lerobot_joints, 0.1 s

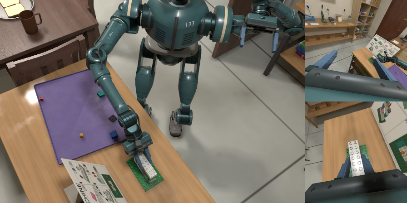R joints 88 20 -101 60 -85 38 -1, 691 -53 84, 50 43 -76, 65 -76 0, 34. L joints 39 96 29 137 -85 83 49, 327 312 465, 93 -5 -36, -4 -100 2, 110. Torso joints 333. Base. Camera 1192 -32 1264, -57 -2 -82, -12 99 6
{"right_j1.pos": 88.2, "right_j2.pos": 19.7, "right_j3.pos": -100.8, "right_j4.pos": 59.7, "right_j5.pos": -84.8, "right_j6.pos": 38.4, "right_j7.pos": -1.0, "right_grip.pos": 31, "left_j1.pos": 38.7, "left_j2.pos": 96.5, "left_j3.pos": 29.2, "left_j4.pos": 136.5, "left_j5.pos": -85.2, "left_j6.pos": 83.2, "left_j7.pos": 49.5, "left_grip.pos": 100, "t1.pos": 333.4, "forward.pos": 0.0, "left.pos": 0.0, "turn_left.pos": 0.0}

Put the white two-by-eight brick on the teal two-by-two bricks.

{"right_j1.pos": 88.2, "right_j2.pos": 19.8, "right_j3.pos": -100.5, "right_j4.pos": 59.8, "right_j5.pos": -84.5, "right_j6.pos": 38.4, "right_j7.pos": -1.1, "right_grip.pos": 38, "left_j1.pos": 38.7, "left_j2.pos": 96.6, "left_j3.pos": 29.3, "left_j4.pos": 136.4, "left_j5.pos": -85.1, "left_j6.pos": 83.2, "left_j7.pos": 49.5, "left_grip.pos": 100, "t1.pos": 333.4, "forward.pos": -0.2, "left.pos": 0.1, "turn_left.pos": 0.0}
